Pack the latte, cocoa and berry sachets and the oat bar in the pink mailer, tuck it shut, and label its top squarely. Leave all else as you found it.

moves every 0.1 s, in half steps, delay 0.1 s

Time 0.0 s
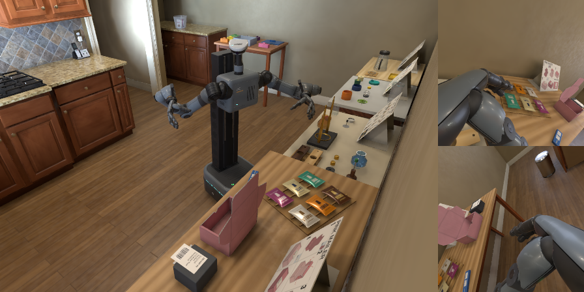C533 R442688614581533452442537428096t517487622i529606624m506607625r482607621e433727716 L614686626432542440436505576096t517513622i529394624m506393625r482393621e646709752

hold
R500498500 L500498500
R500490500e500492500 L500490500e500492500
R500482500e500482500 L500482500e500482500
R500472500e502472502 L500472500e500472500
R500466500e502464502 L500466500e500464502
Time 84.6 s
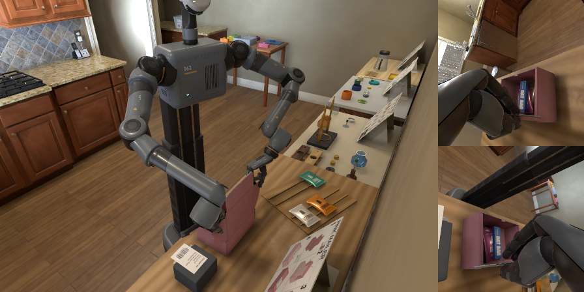C533 R497699422539592509478500598012t516529624i524554625m506560625r487540567e427619449 L535699478504591460599500510003t517466623i524451623m506441625r487460565e584619574

R496498517500536500500t502518495m500493497r500500497 L485498498500464500500i500506498m500510496r500500497
R499498517500538500500t502516495i500495499m500493497r500500497 L483498496497462500500r500500497
R501500518500538500500i500497499m500492496r500500497 L482498495497462500500t502484495i499507497r500500497
R503500519500536497500t501514495i500495498m500491496r500500497 L483498494499462501500
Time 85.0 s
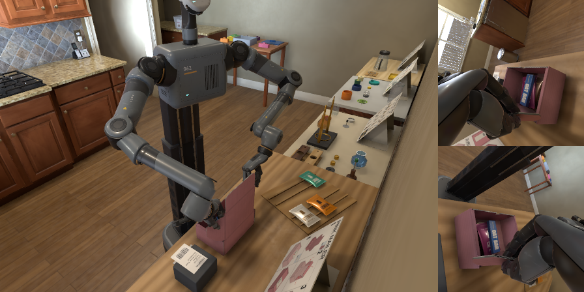C533 R496699425539592498503500600002t517536623i524550623m506559624r487540564e416619450 L532699477514592462594500534001t517465623i524452624m506444624r487460561e582625579

R503500519500536497500t501515495r500500497 L485500492500462500500m500506498r500499497
R503500519500538500500r500500497 L486500491499462499500
R505500517500538500500 L485500489499462499500
R508500517500538500500r500501498e464486508 L486500488499462499500i499508497m500504498r500499499
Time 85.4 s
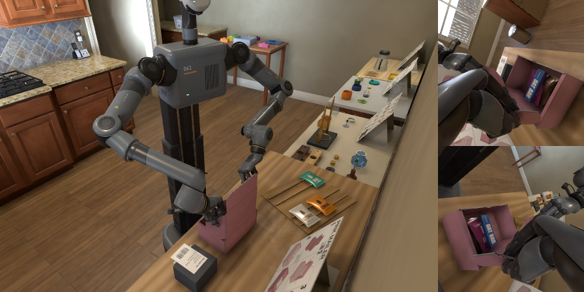C533 R496699428538592487531500595000t517536623i524549622m506556623r487540560e406618452 L529699476523592468581500558000t517465623i524451624m506446624r487459558e573637584

R509500519499538499500e469484507 L488500487499462499500
R509502519499538499500e471486507 L488502487499460499500
R509502522497538497500i500495498m500495498r500501499 L486504485497460497500
R509504522497536494500 L484504485496464493500
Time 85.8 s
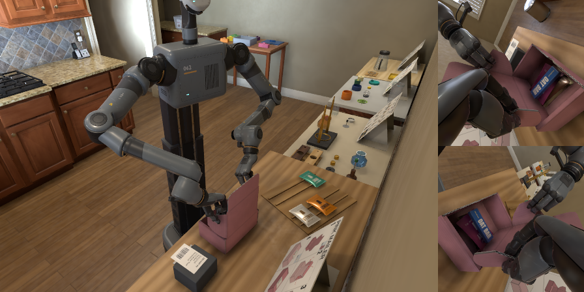C533 R498699432533592477556501583000t517536623i524550622m506555623r487541558e399615454 L526699474531592475561500579000t517464623i524451624m506446623r487458557e561649586

R503510524493530487500 L479510489492468488500
R496514525488524481500 L475514496487474482500i499510495m500501499r500499500
R488520528483516475500 L471520507481484477500
R482526525481506471500t502515495i499493497m500497499r500501499 L471524513480492472500
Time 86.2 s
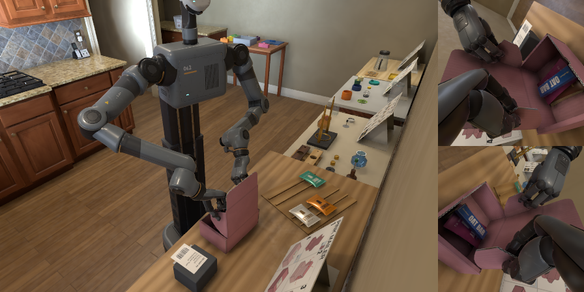C533 R498700436534588465573499568000t517537623i524550623m506554623r487542557e392613457 L522700472543587478541502591000t517464623i524451624m506448622r487458557e546658586

R478532523479500471500e472504520 L472528517480500469500e465512524
R475536517476498471500e494484497 L474530519480504467500t501485495i499510496m500502499e476506522
R474540510474494472500e515476481 L478532520481508468500
R474542502473492473500 L482532519483510467500
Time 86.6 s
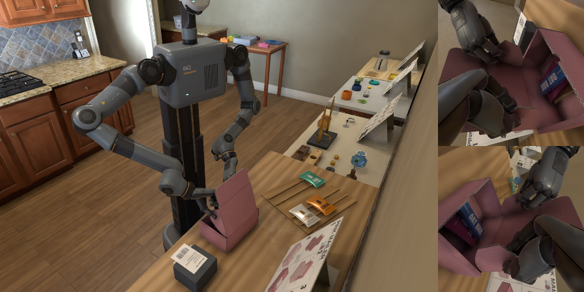C533 R494704441551572453574492567000t516537623i524550623m506553622r486543556e386613461 L517705475561572467539508592000t518464623i524450624m506448622r486457557e538661591

R474544505473486476500 L486536521484512465500
R474542505474486478500 L487534518486514467500
R477542502473486479500 L488532516487514468500
R482540498474488483500i499490496m500498500 L492530515490512471500
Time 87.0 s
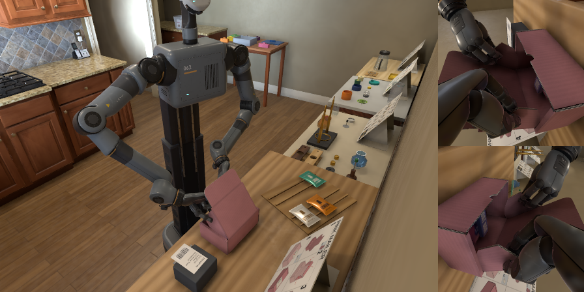C533 R489710442566551445567491574000t515538622i524551623m506554623r486543556e388614460 L514711479573551454549508587000t517464623i524451624m506448622r486457557e538660592

R486532497479490489500 L498524510494508479500
R490524495486494494500 L500516506498506486500t500488496i499509496
R493516495492498497500t504512496i499488495m500498499 L501506501499502493500t500491497i499507496m500501500
L500502500
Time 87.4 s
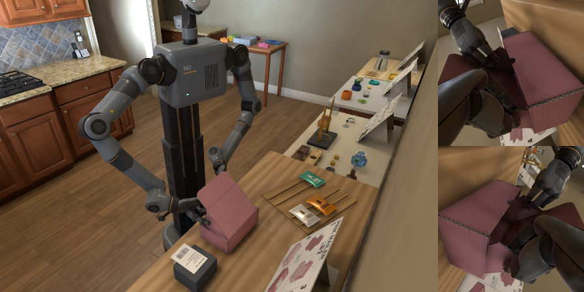C533 R487714443575536444561495579000t516539622i524553624m506554623r486543556e390620461 L513715481577535447556504583000t517464623i524451624m506448622r486457557e539660590

Lt500489497i499509496
Lt500488496i499510496m500503499
R497508494t503509497i499490496m500499499 Lt501486495i499511495m500504498
Rt501503499i500497499m500499500 L503502500t500492497i499509496m500502499r500500499
Rt500499500i500501500m500501500
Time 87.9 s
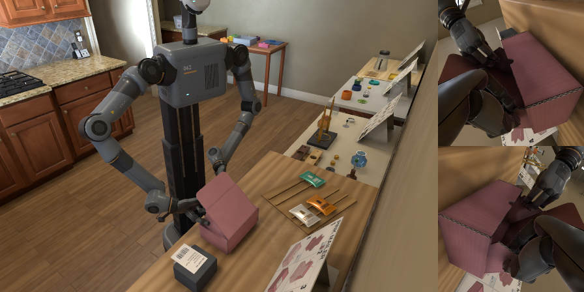C533 R487715443575534444561495579000t516538622i524553624m506554623r486543556e390621461 L513715481577534446556504583000t517464623i524450624m506447622r486457557e539660590

Ri500501500m500501500 Lt500490497m500502499
Rt500498500i500501500m500502500 Lt501488496i499510495m500503498
Rt500497500i500501500m500502500 Lt500490497i499509496m500502499
Rt500493500i501506499m500506500r500499502 L500500500t500492498m500501500
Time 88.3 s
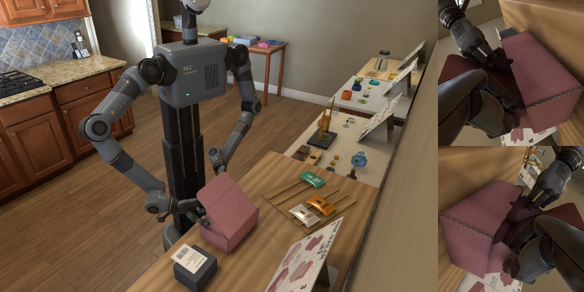C533 R487715442575535444561496579002t516537622i524556625m506556624r486543556e390621461 L513716481577534446556504583000t517464623i524450624m506447622r486457556e539660590

Rt500488501i501510499m500514500r500499505
Rt501483501i502518499m500520500r500499505
Rt501481501i502521500m500520500r500499505 Lt501490497i499509497m500502499
Rt501488500i501515500m500511500r500499505
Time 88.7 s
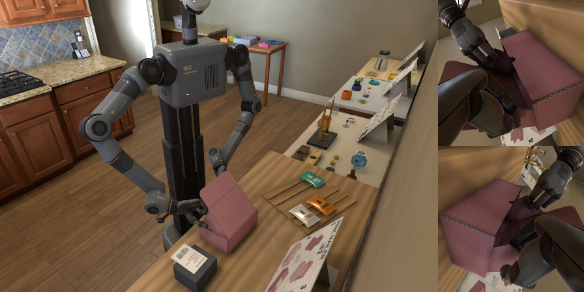C533 R486716442575535443561496579025t516526623i525566624m506569624r487542560e390621461 L513716481577534447556504583000t516465623i524451624m506447622r486457556e539660590

Ri501507500r500499505
Rt500498500m500500501
hold
R499500501500498500500 L500502500
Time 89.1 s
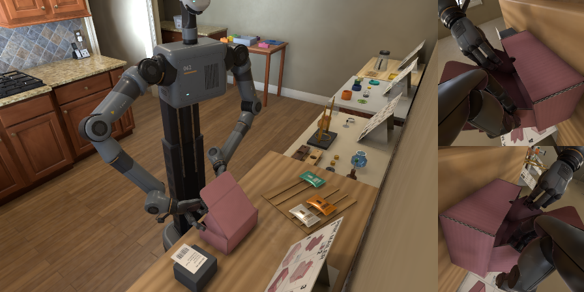C533 R486716442575535443561497579050t517514623i527580624m506580624r487541566e390621461 L513716481577534447556504583000t517465623i524451624m506448622r486457556e539660590

R493498504500496500500 L500504500
R484492509500494500500 L500506500
R469484520497488500500 L500508500t501487496i499510495m500502499
R459478524494480500500 L501508499t501485495i499511495m500503499
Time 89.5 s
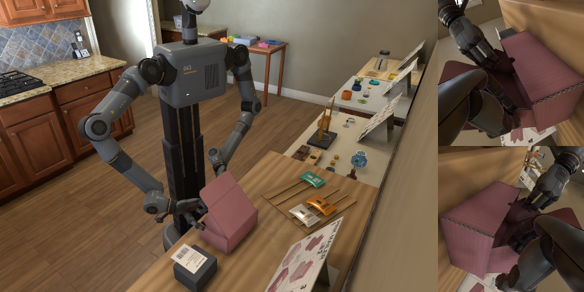C533 R485715443576535445559496580050t517513624i527580624m506580625r487541566e390620461 L513716481577534447556504583000t517465623i524451624m506448622r486457556e539660590

R467478520487474498500 Lt501484495i499512495m500504499
R478480512482472498500e502474487 L501504499m500503499
R488482505478470496500
R496482501476470498500
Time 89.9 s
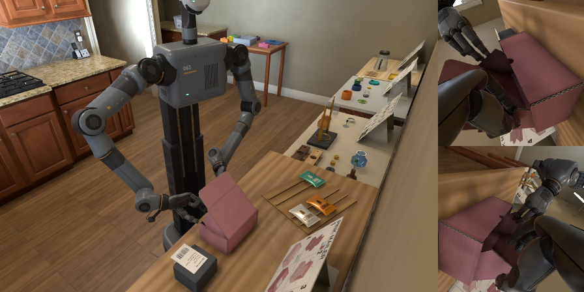C533 R478710448585530456545504589050t517513624i527580624m506580625r487541566e387613460 L513717481577534447556504583000t516465624i524452624m506449622r486457556e538660589

R497484500476472498500
R499484499475472496500 L503502500
R499482499475472496500
R499482496478472496500
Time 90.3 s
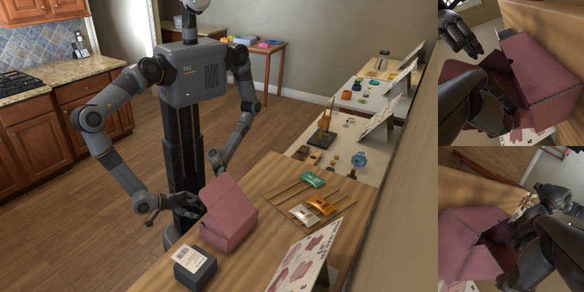C533 R477706449593521471525520595050t517513624i527580624m506580625r487541566e388610458 L513717481577534447556504583000t516465624i524452624m506449622r486457556e538660589

R496482496478472496500
R497480494475472496500
R495480494476472498500
R496480493476472498500 Lt503483495
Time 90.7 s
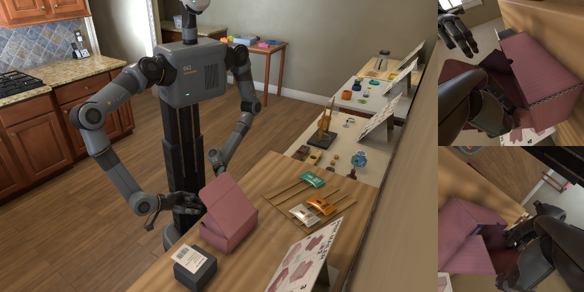C533 R476702449598514487507537593050t517513624i527580624m506580625r487541566e389607456 L513717481577534446556504583000t516465624i524452624m506449622r486457556e538660589

R495480491476472498500
R495480491475472496500
R496480493475472496500
R497478494476472498500e507476490
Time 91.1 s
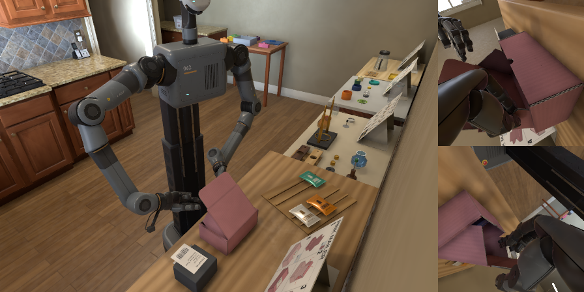C533 R475698448599511505489553584050t517513624i527580624m506580625r487541566e390603455 L513717481577534446556504583000t516465624i524452624m506449622r486457556e538660589

R496478493476472498500e507474490
R497478494478472496500e509476492
R499480496478472496500e504482496
R500480494476472498500e504480496
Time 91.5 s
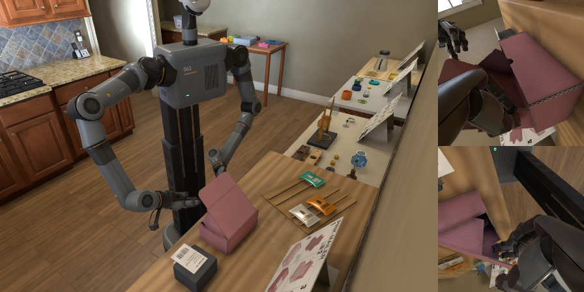C533 R474693447596512524475568569050t517513624i527580624m506580625r487541566e392598453 L513717481577534446556504583000t517465624i524452624m506449622r486457556e538661590

R499480496476472498500
R499478496475472496500
R500480497476472498500
R503480497479474498500
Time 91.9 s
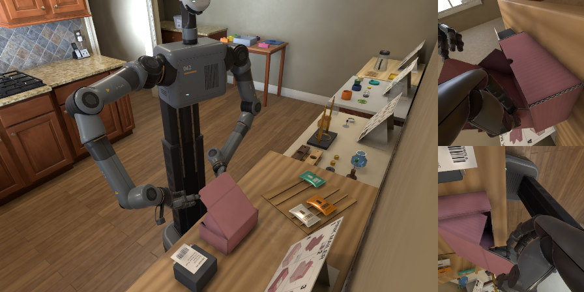C533 R473689447590515541464580549050t517513624i527580624m506580625r487541566e392593452 L513717481577534447556504583000t517465624i524452624m506449622r486457556e538660589

R501484499485482498500
R500492497490488498500
R500496497
Lt502484494i499513494
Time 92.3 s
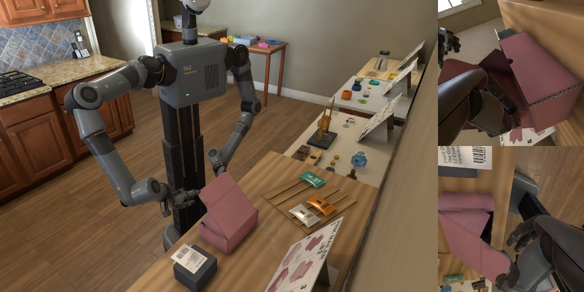C533 R473686447584520551460585533050t517513624i527580624m506580625r487541566e392590452 L513717481577534447556504583000t517465624i524452624m506449622r486457556e538660589

R501500501500500500500
hold
R499502501t500503500i500498501m500497500
R496506504497500497500t500509500i499492501m500491500
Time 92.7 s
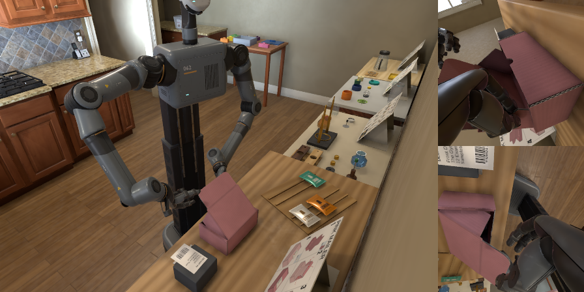C533 R473686447583520552460586532050t517513624i527580624m506580625r487541566e392590452 L513717481577534447556504583000t517465624i524452624m506449622r486457556e538660589

R493512510495500494500t500512500i499488500m500488500
R496516517493500493500t500504500i500495500m500496500
R503516521493500493500t500505499i500497499m500497499
R515516525t499500500i500498500m500497500
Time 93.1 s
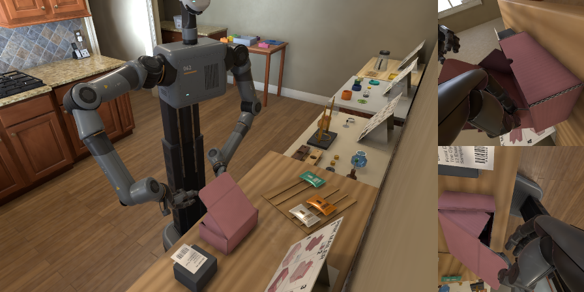C533 R472688449584518551463588530031t517523624i526571625m506570625r487541566e391591453 L513717481577534447556504583000t517465624i524452624m506449622r486457556e538660589

R527514527499500496500t500503500i500495500m500496500
R536514527t500503500
R539512524t501505499m500498499
R530508518t501512498i500495499m500494498r500500497
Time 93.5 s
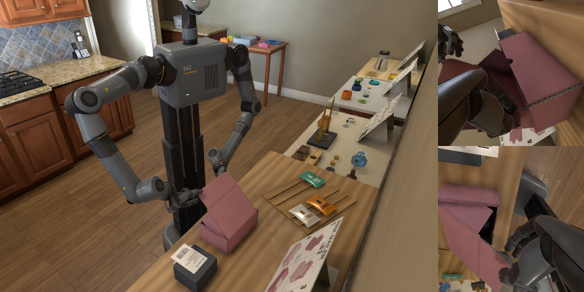C533 R477691454584516551466590528026t517525623i525568625m506568625r487541566e392594453 L513717481577534446556504583000t517465624i524452624m506449622r486457556e539660589

R519506512t500500501i500499500m500499500r500499500e514500492
R508504506t500503499i500497499m500498499r500500499e507496496
Rt499495501i500503500m500503501r500500502
R500500500
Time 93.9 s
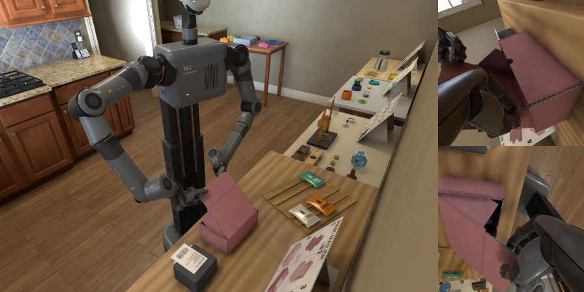C533 R482692457584516551466590528019t517530623i525565624m506565624r487540566e395595451 L513717481577534447556504583000t517465624i524452624m506449622r486457556e538660589

hold
Lt502488496i499510495m500502499
Lt501496499i500503499m500501500
Lt500501500i500499500m500499500
Lt500501500i500499500m500498500
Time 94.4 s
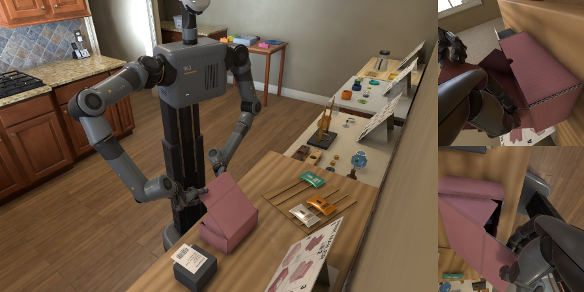C533 R481692457584516551466590528023t517527623i525567624m506567624r487540567e394595451 L513717481577534447556504583000t517466624i524451624m506449622r486457556e538660589

Lt500502500i500495501m500498500
Lt500502500i500496501m500497500
Lt500505500i501490500m500494501r500501502
Lt501510500i502480500m500487502r500501505
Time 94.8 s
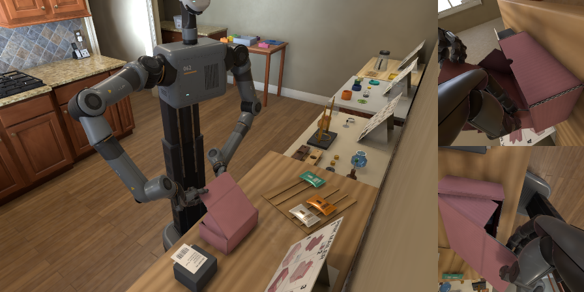C533 R481692457584516551466590528023t517527623i525567624m506567624r487540567e394595451 L513717481577534447556504583003t516468624i524451625m506447622r486457556e538660589

Lt501514500i502476499m500482502r500501505
Lt500516500i502476500m500482502r500501505
Lm500485501r500501505
Lt500505499r500501505
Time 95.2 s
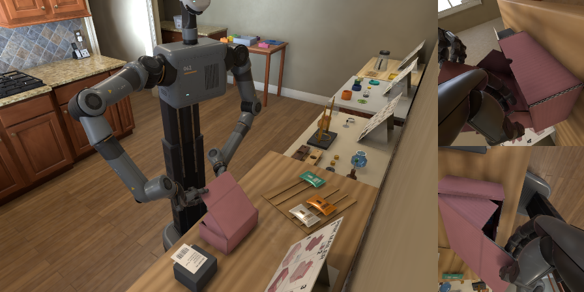C533 R482692457584516551466590528024t517527623i525567624m506567624r487540567e394595451 L513717481577534447556504583037t517482624i526427624m506429624r487458561e538660589

Lt500501500r500501504
hold
hold
hold
Rt501500500
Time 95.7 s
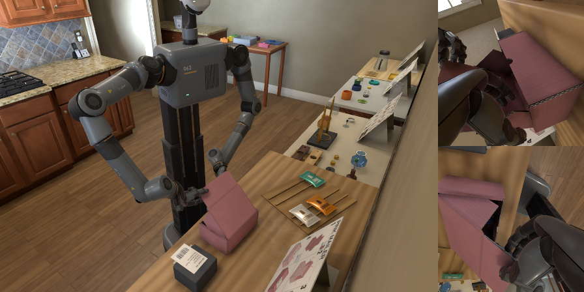C533 R482692457584516551466590528024t517527623i525567624m506567624r487540567e394595451 L513717481577534447556504583050t517487624i527420625m506420625r487460566e538660589

L494496505500502500500
L485492514500506500500
L475484529503510503500
L471474540504512507500
Rt499500500 L486464553509510516500
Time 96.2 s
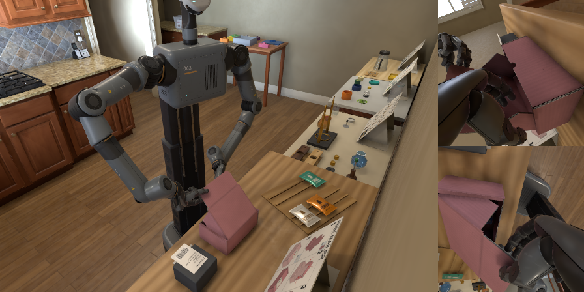C533 R481692457584516551466590528024t517527624i525567624m506567624r487540567e394595451 L510715484575535444559504581050t517487624i527420625m506420625r487460566e540660592

L510456558516508523500
L526452555519504529500
L533452548519500529500
L541456533519498529500e548454540
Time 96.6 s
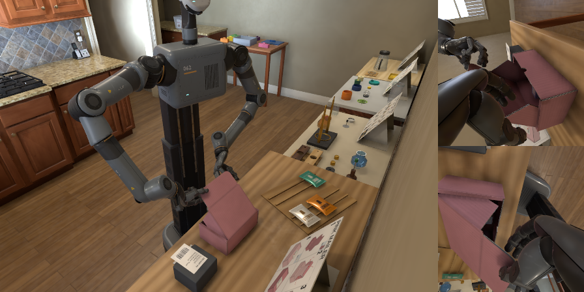C533 R481692457584516551466590528024t517526624i525567624m506567624r487540567e394595451 L510707496564553444563506577050t517487624i527420625m506420625r487460566e548653606

R500500500 L550456516521498529500e557452521
L564456490520496528500e567452496
L572460463520496528500
L572468436519496526500
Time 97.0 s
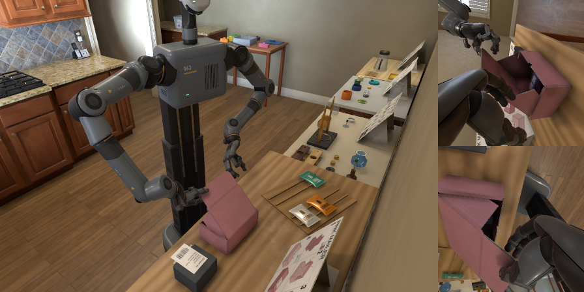C533 R482692457584516551466590528024t517526624i525567624m506567624r487540567e394595451 L520698500551573454561507579050t517487624i527420625m506420625r487460566e560642611

L563480418519496523500
L541496403519496523500
L518512396519496523500
L497524394517496525500
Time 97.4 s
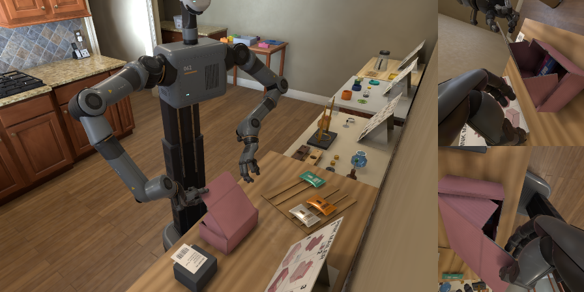C533 R482692457584516551466590528024t516526624i525567624m506567624r487540567e394595451 L533695484537586466558507581050t517487624i527420625m506420625r487460566e572636595

L484532397516496523500
L474538401516496520500
L467542405515498519500
L463544406513498520500e465498391
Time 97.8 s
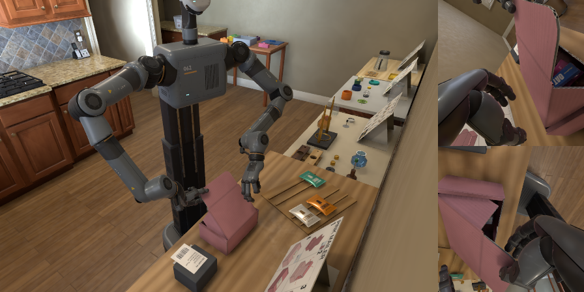C533 R482692457584516551466590528024t516526624i525567624m506567624r487540567e394595451 L530702462524595479554505584050t517487624i527420625m506420625r487460566e572638570

L463544406513498520500
L465542412513498518500
L468540421512498516500
L476530441508498512500
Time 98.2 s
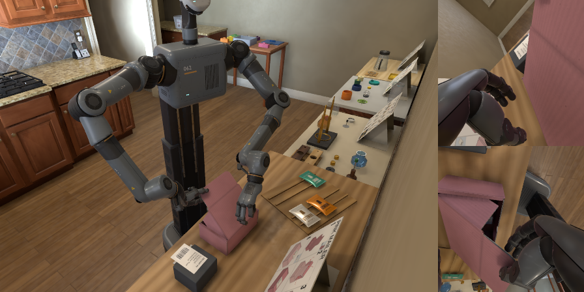C533 R482692457584516551466590528024t516526624i525567624m506567624r487540567e394595451 L522711442510599490553503585050t517487624i527420625m506420625r487460566e562636546

L485518463504498507500
L494510484
hold
Rt501500500
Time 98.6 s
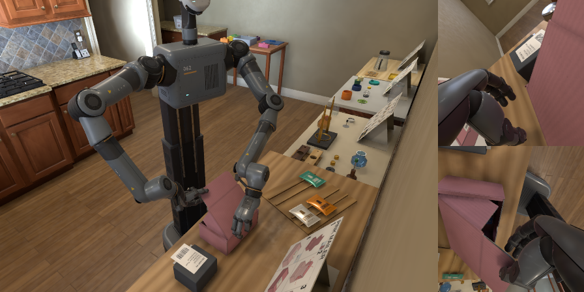C533 R481692457584516551466590528024t516526624i525567624m506567624r487540567e394595451 L518716433505600494552502585050t517487624i527420625m506420625r487460566e554634535

hold
hold
hold
L499502501
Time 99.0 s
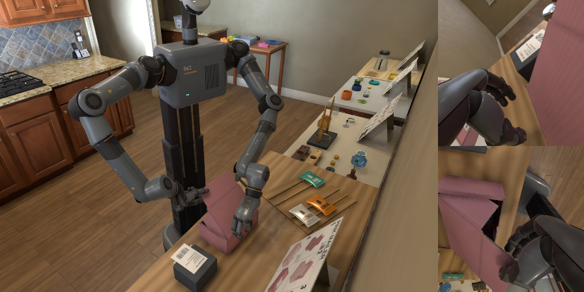C533 R482692457584516551466590528024t517526624i525567624m506567624r487540567e394595451 L518716433505600494552503585050t517487624i527420625m506420625r487460566e554634535

Rt500501500
L500502500
hold
L500500500
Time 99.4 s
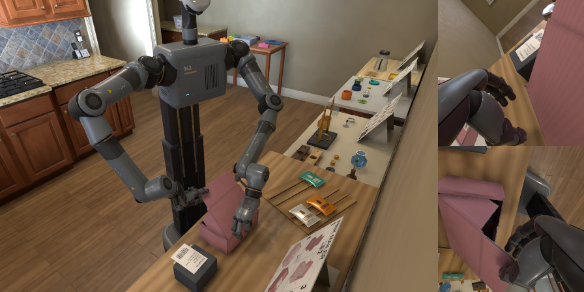C533 R482692457584516551466590528024t517526624i525567624m506567624r487540567e394595451 L518716433505600494552503586050t517487624i527420625m506420625r487460566e554635535

Rt499501500
R500498500t499500500i500497500m500495500 L501504501
R503496500499502499500 L501510501
R504496499i500497500 L499520501
R504496499497502497500i500497500m500495500 L497534500
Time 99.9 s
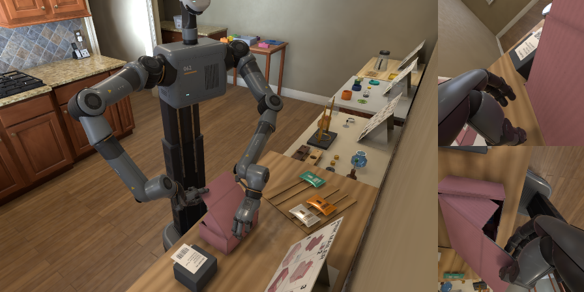C533 R482692457585516550466590528021t517526624i525565624m506563624r487540567e394595451 L518718433505600494552503586050t517487624i527420625m506420625r487460566e553635535

R504496499i500497500m500495500 L499544501500500503500
R503496500i500496500m500495500 L497548503
R501496499496500496500i500496500m500495500 L494538505
R500500500489500488500i500496500m500495500 L490520509
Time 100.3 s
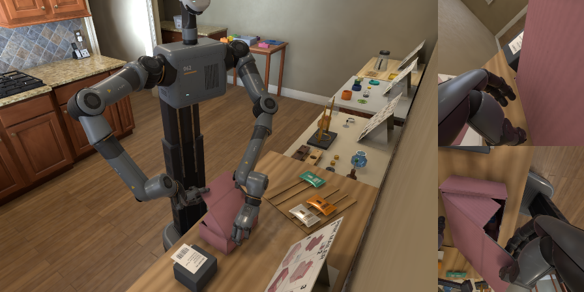C533 R483691457585515550468591527016t516526624i525561624m506557624r487540567e394594452 L517727434503600494552503585050t517487624i527420625m506420625r487460566e548637533

R499502501485500484500i500496500m500495500 L490506509
R497504503482500481500i500496500m500496500 L493500507
R496506504481500479500i500496500 L496500504
R494510505483500478500i500496500
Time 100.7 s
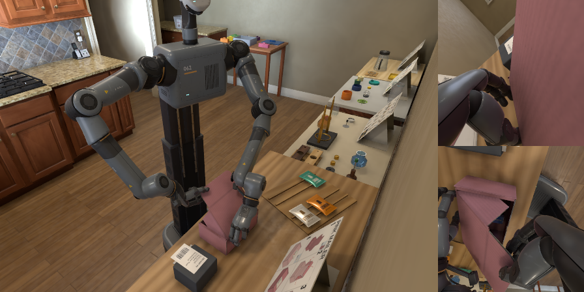C533 R483691457587510548480597516012t516525624i524557624m506552625r487540567e390596454 L516728435503600494552503585050t516487624i527420625m506420625r487460566e546638534

R494510505484500480500i500496500
R493512504482500481500t501506499i500500499m500499499 Lt501500499
R493514504481500479500t501514497i500497498m500495497r500500498
R494516505481500477500t502523493i500494496m500491495r500500497
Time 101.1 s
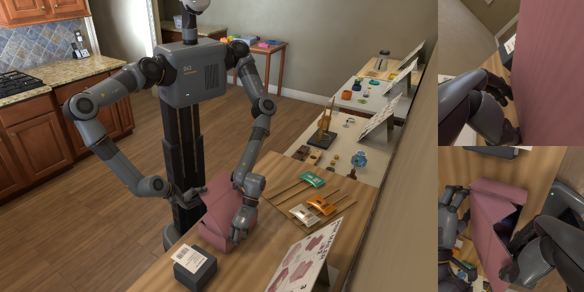C533 R482693457588503548495600503009t517526624i524553624m506551624r487540567e385600458 L515729435503600494552503585050t517486624i527420625m506420625r487460566e546639534

R494518505480500475500t503527491i499489496m500489494
R496520504480502475500t502523492i499488495m500493496r500500497 Lt500500501
R499524501481502477500t502522492i499486494m500495497r500500497
R501526501481500477500t502523492m500494498e484556536
